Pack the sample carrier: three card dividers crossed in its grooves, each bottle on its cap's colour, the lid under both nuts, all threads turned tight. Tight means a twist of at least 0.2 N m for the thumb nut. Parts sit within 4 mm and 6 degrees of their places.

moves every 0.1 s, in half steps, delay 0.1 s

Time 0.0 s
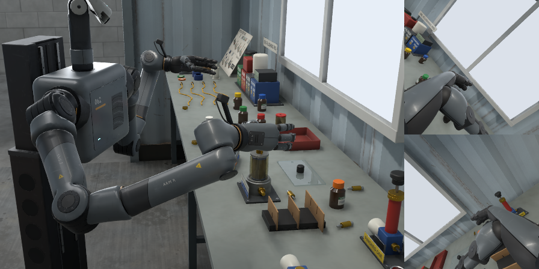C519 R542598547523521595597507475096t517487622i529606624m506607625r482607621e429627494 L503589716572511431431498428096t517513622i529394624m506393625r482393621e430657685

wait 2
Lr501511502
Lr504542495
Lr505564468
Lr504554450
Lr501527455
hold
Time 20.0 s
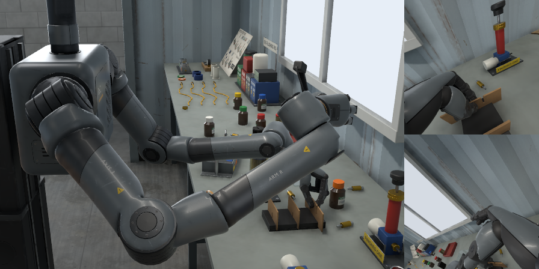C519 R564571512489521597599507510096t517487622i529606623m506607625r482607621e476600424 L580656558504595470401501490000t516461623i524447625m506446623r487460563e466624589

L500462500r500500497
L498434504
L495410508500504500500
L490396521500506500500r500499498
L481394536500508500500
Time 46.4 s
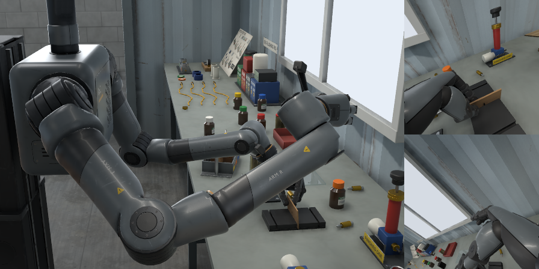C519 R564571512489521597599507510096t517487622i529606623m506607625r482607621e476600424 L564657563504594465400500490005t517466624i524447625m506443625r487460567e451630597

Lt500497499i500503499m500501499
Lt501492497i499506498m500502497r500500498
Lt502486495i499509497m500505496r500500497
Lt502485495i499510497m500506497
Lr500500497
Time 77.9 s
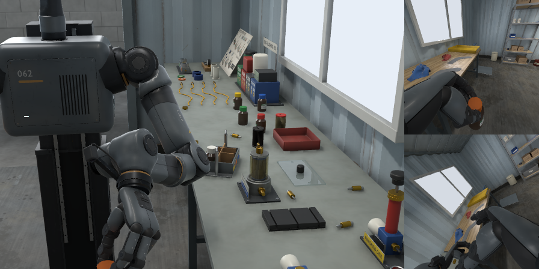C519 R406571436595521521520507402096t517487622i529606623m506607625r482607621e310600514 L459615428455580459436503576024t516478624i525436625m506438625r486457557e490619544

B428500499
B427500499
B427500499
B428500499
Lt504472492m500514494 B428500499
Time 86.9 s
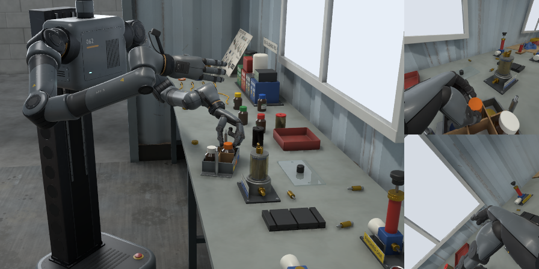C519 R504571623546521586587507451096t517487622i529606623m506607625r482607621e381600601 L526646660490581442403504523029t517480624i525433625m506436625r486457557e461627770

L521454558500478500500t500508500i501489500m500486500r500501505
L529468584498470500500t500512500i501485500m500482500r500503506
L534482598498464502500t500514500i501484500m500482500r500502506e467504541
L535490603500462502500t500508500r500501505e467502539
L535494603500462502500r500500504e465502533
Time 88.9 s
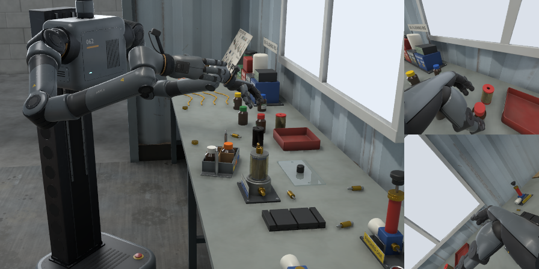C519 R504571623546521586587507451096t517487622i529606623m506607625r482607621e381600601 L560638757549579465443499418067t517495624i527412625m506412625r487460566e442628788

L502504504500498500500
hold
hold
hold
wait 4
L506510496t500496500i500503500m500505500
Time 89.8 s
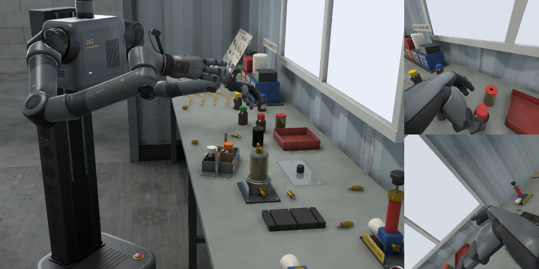C519 R504571623546521586587507451096t517487622i529606623m506607625r482607621e381600601 L561639759550580466445500417067t517495624i527412625m506412625r487460566e443628787

L509522493
L513530489m500505500
L515534489t500497500i500503500m500505500
L515532489t500496500i500503500m500505500
L513528491502500498500m500505500
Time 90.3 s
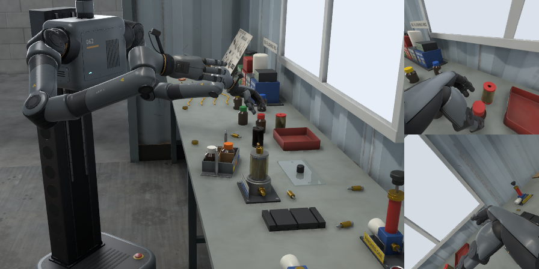C519 R504571623546521586587507451096t517487622i529606623m506607625r482607621e381600601 L564645757550580466445499417058t517491624i527415625m506418625r487460566e444629785

L509520493t500497500i500503500m500505500
L508514495500500500500t500496500i500504500m500505500
Lt500496500m500505500
Lt500496500i500505500m500505500
L500500500t500496500i500505500m500506500
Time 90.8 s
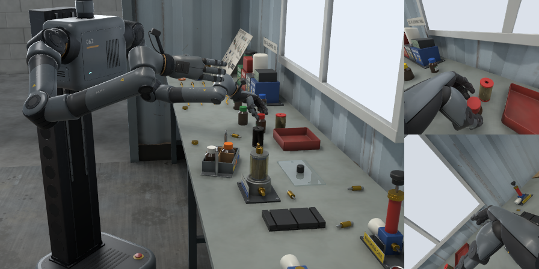C519 R504571623546521586587507451096t517487622i529606623m506607625r482607621e381600601 L566650755551580467445500416047t517486624i527420625m506426625r487460566e445629783

Lt500496500i499506500m500506500
Lt500496500i499506500m500506500
Lt500495500i499507500m500506500
Lt500495500i499507500m500506500
Lt500495500i499507500m500503500
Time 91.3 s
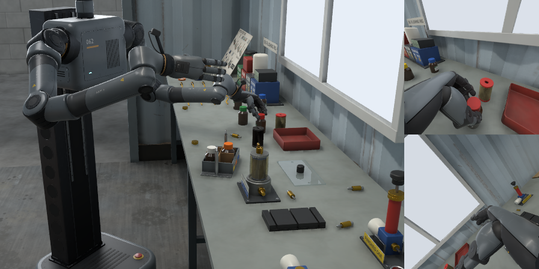C519 R504571623546521586587507451096t517487622i529606623m506607625r482607621e381600601 L566650755551580467445500416033t517480624i526428625m506434625r487460566e445629782

Lt500500499i499507499m500500499
Li499507499
Lt500493499i500503499m500504499
Lt501481496i500506498m500509497r500500498
L498488500t502478496i499507498m500510497r500500497e503494508
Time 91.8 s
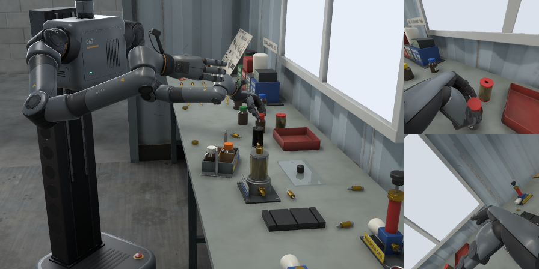C519 R504571623546521586587507451096t517487622i529606623m506607625r482607621e381600601 L566650755551580467445500416028t517481623i525436625m506436624r487460566e445629782

L498468500500502500500e509492511
L497444490500504500500t502479495i499510497m500511496r500500497e513494507
L490424473500506500500r500500497e518496501
L480418451502508500500t502478494i499512496m500512494e522496494
L470428430502512502500t503476493i499512496m500513494r500500497e521498486
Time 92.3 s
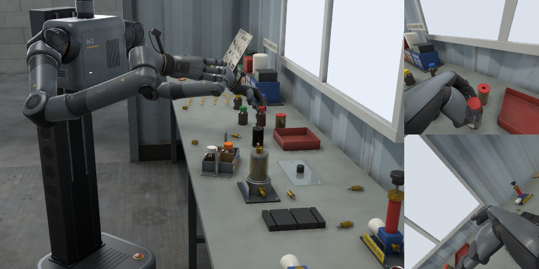C519 R504571623546521586587507452096t517487622i529606623m506607625r482607621e381600601 L565639752550580466443500418025t517477624i525435625m506436625r487460562e448628784

L463440417502512502500t503473492i499514496m500515494e520502478
L459454411502512500500m500514494r500499497e518504472
L456462407502512500500e515506469
L454468405500512500500r500499498e515506465
L450474406500512502500e515506463
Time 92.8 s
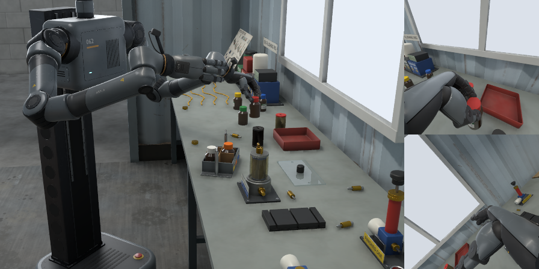C519 R504571623546521586587507451096t517487622i529606623m506607625r482607621e381600601 L555624730546581462434502425024t517477624i525436625m506437625r487459558e453629778

L448480406502512502500e515504461
L446484406502512500500r500499499e513504459
L444488406500512500500e508504457
L444492406500512500500e508504455
L442496406502512500500e506502453
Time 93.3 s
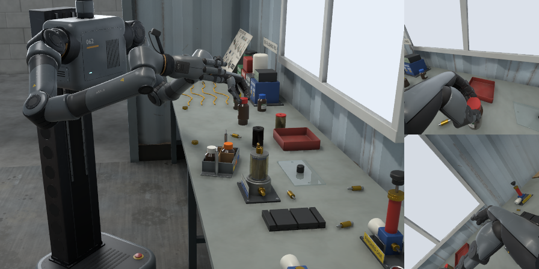C519 R504571623546521586587507451096t517487622i529606623m506607625r482607621e381600601 L541619703541581459426503432024t517477624i525436625m506437625r487458557e457630767

L440500409502512502500e502502454
L438504411500512502500e498502454
L437512413500512500500e494504456
L435520415502512500500e491504459
L441528423502512500500e487502467
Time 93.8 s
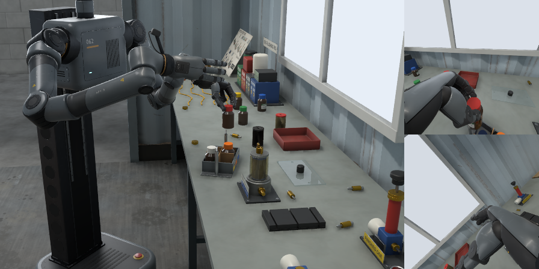C519 R504571623546521586587507451096t517487622i529606623m506607625r482607621e381600601 L524620678536582456420504441024t517477624i525436625m506437625r487458556e457631754

L455536442500510500500e486502481
L469534462500508500500e492502495
L485526483500506502500e502500506
L496516494m500515493r500499500e507498509
L500510498
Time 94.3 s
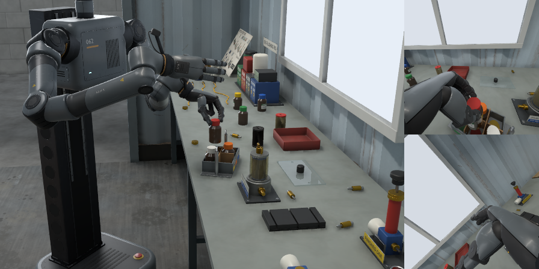C519 R504571623546521586587507451096t517487622i529606623m506607625r482607621e381600601 L513628664533583454415504447024t517477624i525436625m506437625r487458556e455631750

L500506500
L498504500
hold
hold
hold
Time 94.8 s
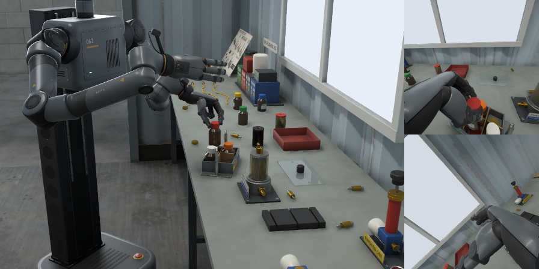C519 R504571623546521586587507451096t517487622i529606623m506607625r482607621e381600601 L513630663532583454415504448024t517477624i525436625m506437625r486457556e455631751

L498512500
L496524500502500502500
L496528500
L498526500
L502522502
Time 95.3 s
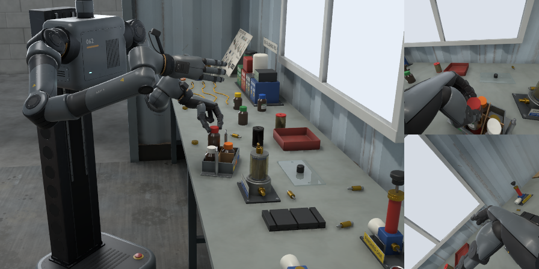C519 R504571623546521586587507452096t517487622i529606623m506607625r482607621e381600601 L512635663531584455415504448024t517477624i525436625m506437625r486457556e454632751

L504520500
L502518500
L500520500
L500524500
L500526500
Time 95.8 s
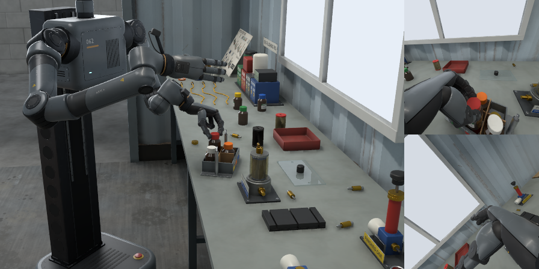C519 R504571623546521586587507451096t517487622i529606623m506607625r482607621e381600601 L513641663531584455415504447024t517477624i525436625m506437625r486457556e453632753

L498528500e501500510
L498530502
L498524502
L498518500
hold
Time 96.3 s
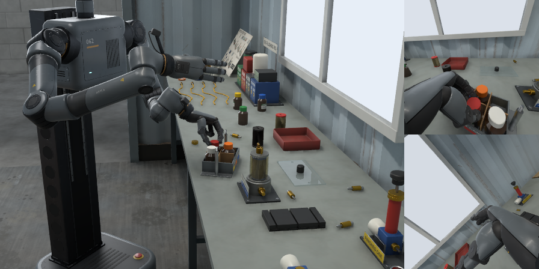C519 R504571623546521586587507451096t517487622i529606623m506607625r482607621e381600601 L513648663531584455415504447024t517477624i525436625m506437625r486457556e452632755

L500502500
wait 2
Lt502480495i499510497m500512495
L500500500t501493499i500503499m500504498
Lt500501500i500499500m500499500
L500496500t500501500i500499500
L500476500t500501500i500498500m500498500
L504456504t500502500i500498500m500498500
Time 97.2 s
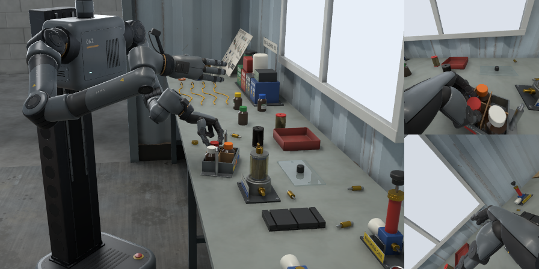C519 R504571623546521586587507451096t517487622i529606623m506607625r482607621e381600601 L513649663531584455415503448028t517479624i525434625m506435625r486457556e452632755

L518444523500494500500t500504500i501493500m500493500r500501502
L534446547498490500500t500509500i501488500m500487500r500501505e515496511
L550462570498486500500t500512500i501485500m500484500r500501505e515496531
L559480587498484500500t500514500i501484500m500483500r500501505e507496542
L558490596500482500500t500508499m500489499r500501505e500496548
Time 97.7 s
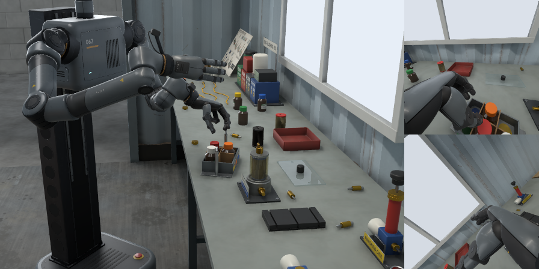C519 R503571623546521586587507451096t517487622i529606623m506607625r482607621e381600601 L520636673534583456419503442048t517487624i526423625m506423625r487458560e454632758

L554494598500482500500r500501504e496496550
L550498600498482500500r500501503e490496551
L547500603498482498500e486496551
L543502605500482498500e484494551
L539502605500482500500r500500501e482492550
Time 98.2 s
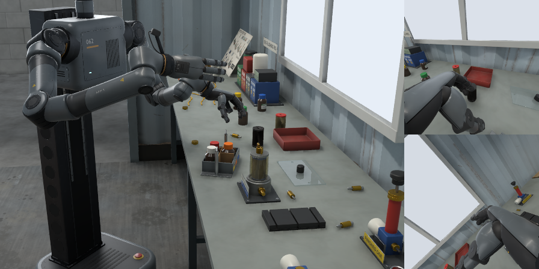C519 R504571623546521586587507452096t517487622i529606623m506607625r482607621e381600601 L534635700541583461429502429066t517495623i527412625m506412624r487460566e452631772

L535502607500482500500e478490548
L529502608498482498500e474490548
L523504608498482500500e472490546
L519506611500482500500e469490543
L515506611500482498500e465488543
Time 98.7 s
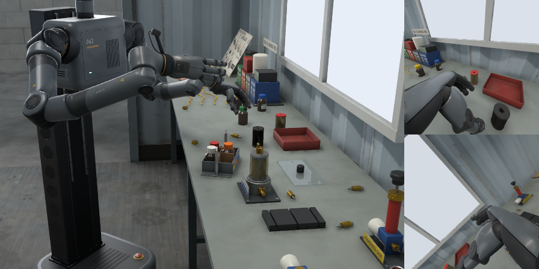C519 R504571623546521586587507452096t517487622i529606623m506607625r482607621e381600601 L543635730547582467442500419067t517495623i527412625m506412624r487460567e446628785

L511506611500482498500
L505506612500482500500
L499508612500482500500
L495508611498482498500e457484534
L493506609498484498500
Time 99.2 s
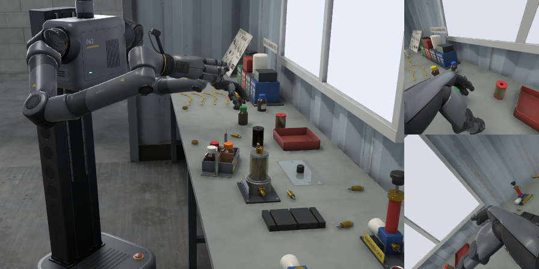C519 R504571623546521586587507452096t517487622i529606623m506607625r482607621e381600601 L546637761552581474456500410067t517495623i527412625m506412624r487460567e435625795

L492506595500486500500
L490506575500488500500
L492504551500490500500
L495502531502494500500
L497500514
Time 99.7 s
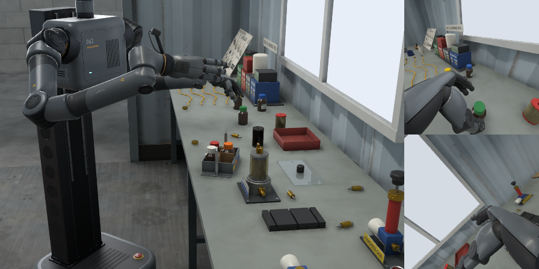C519 R504571623546521586587507452096t517487622i529606623m506607625r482607621e381600601 L543639785555581480467499406067t517495623i527412625m506412624r487460567e426622800

L498502504500498500500
Le500496504
L500500500
hold
hold
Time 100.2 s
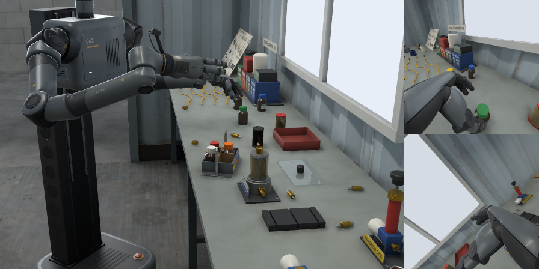C519 R504571623546521586587507451096t517487622i529606623m506607625r482607621e381600601 L543639787556581481468499405067t517495623i527412625m506412624r487460567e425621801

L506510498t500493500i500503499m500505500
L514522497
L518532495t500493501i500503500
L520534494t500494500i499506500m500505500
L518532495m500505500
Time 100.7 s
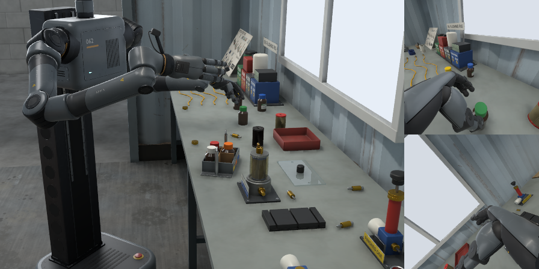C519 R504571623546521586587507451096t517487622i529606623m506607625r482607621e381600601 L545643786556581481468499405057t517489623i527415624m506416624r487460567e426622800

L516528495m500505500
L512520495t500497500i500505500m500505500
L508514497t500497500i500505500m500505500e506500501
Lt500496500i500505500m500505500
Li500505500m500505500
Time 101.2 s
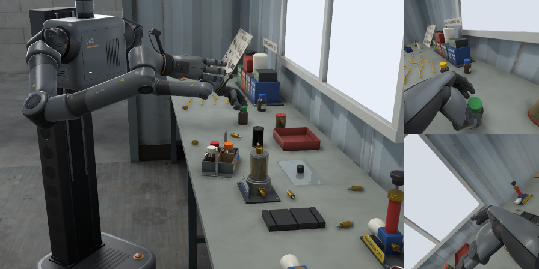C519 R504571623546521586587507451096t517487622i529606623m506607625r482607621e381600601 L549650785556581481469499405044t517484623i526423625m506424624r487460567e429624798

Lt500497500i500505500m500505500
Lt500497500i500505500m500504500
L500500498t500497500i500505500m500504500
Lt500497500i500505500m500504500
L500500500t500497500i500505500m500504500
